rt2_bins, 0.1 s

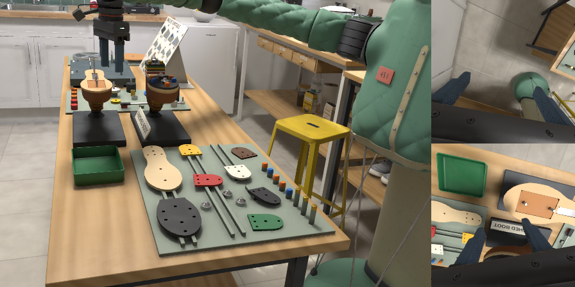R 867 -352 1042, 1 0 -100, 28 -96 0, 64. L 564 563 1157, 0 0 -100, 0 -100 0, 110. Base. Camera 1142 788 1306, -44 -81 -39, -89 45 7

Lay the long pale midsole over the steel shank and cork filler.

0 121 147 120 128 128 153 106 128 128 128 128 128 128 0 128 128 128
